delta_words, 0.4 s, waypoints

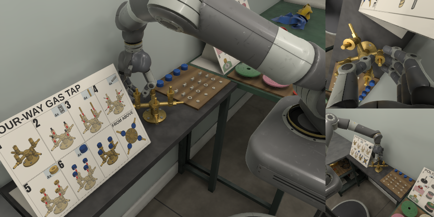R -97 611 889, 0 100 0, -98 0 21, 24, tips 0 -24 176, 30 16 176, 0 23 179, -30 16 176. Base. Camera 727, 0 61 79, 100 0 0

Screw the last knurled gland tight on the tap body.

R left 1 away 1 cw 2 open 3t500498500i500502500m500502500r500502500 B500500500
